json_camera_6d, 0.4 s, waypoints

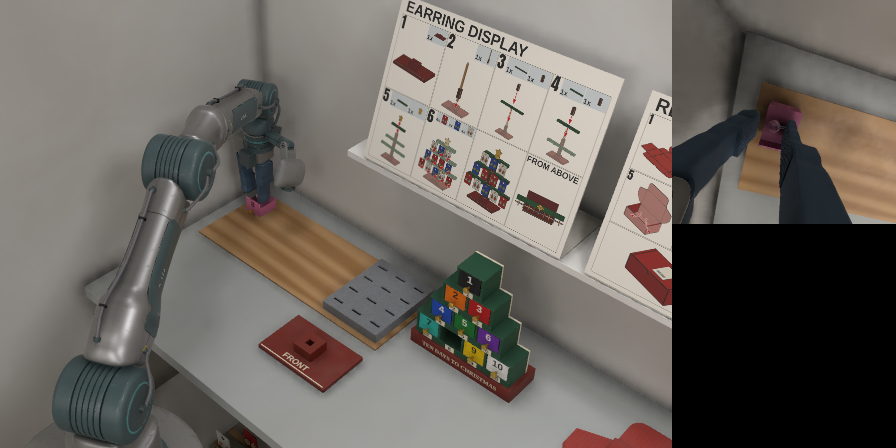R -165 -65 2064, 0 78 62, 72 43 -54, 32. Base. Camera 1277, 0 -78 -62
{"arm": {"position": [-0.165, -0.065, 2.064], "rotation": [0.692, -0.447, 0.567, 0.722, 0.429, -0.543], "gripper": 0.032}, "base": [0.000, 0.000, 0.000]}

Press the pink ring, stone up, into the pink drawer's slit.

{"arm": {"position": [-0.174, -0.078, 2.063], "rotation": [0.692, -0.447, 0.567, 0.722, 0.429, -0.543], "gripper": 0.032}, "base": [0.000, 0.000, 0.000]}
